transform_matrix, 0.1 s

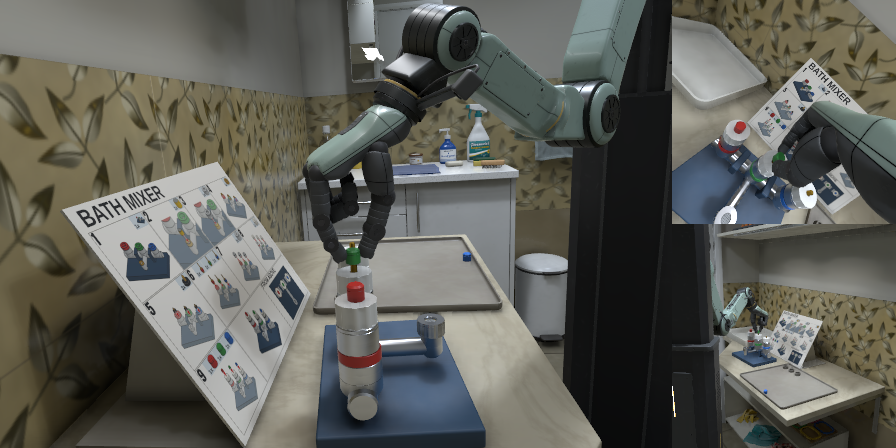R 681 -192 182, 0 0 -100, 74 -67 0, 4, tips 20 40 148, 22 72 150, 8 54 76, -13 52 67. Base. Camera 1104 140 337, -75 -62 -23, -63 78 -7
matrix: 0.674 0.739 0.002 0.681 0.739 -0.674 0.000 -0.192 0.001 0.001 -1.000 0.182; gripper: 0.004; thumb: 0.020 0.040 0.148; index: 0.022 0.072 0.150; middle: 0.008 0.054 0.076; ring: -0.013 0.052 0.067
base: 0.000 0.000 0.000

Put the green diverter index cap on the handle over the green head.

matrix: 0.672 0.740 0.001 0.681 0.740 -0.672 -0.003 -0.192 -0.001 0.003 -1.000 0.176; gripper: 0.000; thumb: 0.021 0.050 0.145; index: 0.023 0.063 0.147; middle: 0.008 0.053 0.077
